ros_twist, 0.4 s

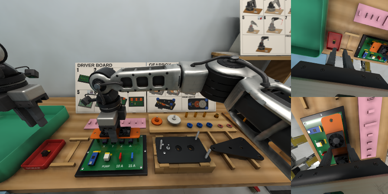R 385 101 75, 0 0 -100, 100 -1 0, 45. L 369 335 153, 0 0 -100, -1 -100 0, 21. Base. Camera 130 -3 376, 87 -3 -50, -3 -100 0

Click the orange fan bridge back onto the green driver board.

right_twist: {linear: {x: 0.000, y: 0.001, z: -0.013}, angular: {x: 0.00, y: 0.00, z: 0.00}}
right_gripper: {position: 0.035}
left_twist: {linear: {x: 0.000, y: 0.000, z: 0.000}, angular: {x: 0.00, y: 0.00, z: 0.00}}
left_gripper: {position: 0.021}
cmd_vel: {linear: {x: 0.000, y: 0.000}, angular: {z: 0.000}}
